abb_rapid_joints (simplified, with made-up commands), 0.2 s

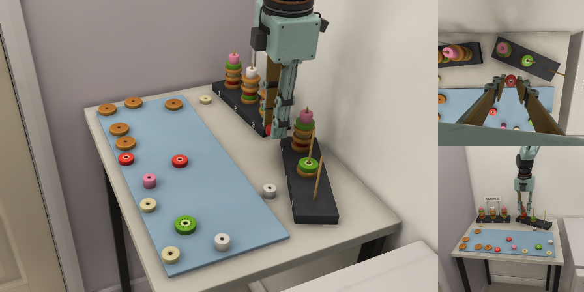R joints 66 51 84 0 44 34, 394 -823 129, 0 0 -100, -98 18 0, 35. Torso joints 222. Camera -300 -356 659, 73 -36 -58, -42 -91 2
MoveAbsJ [66.2,51.4,83.9,0.1,44.4,34.0], v10, fine, tool0;
g_MoveTo 34.6;
Set_torso [222.0];

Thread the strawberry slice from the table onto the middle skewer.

MoveAbsJ [68.5,50.7,80.7,-0.2,48.6,31.8], v300, fine, tool0;
g_MoveTo 34.4;
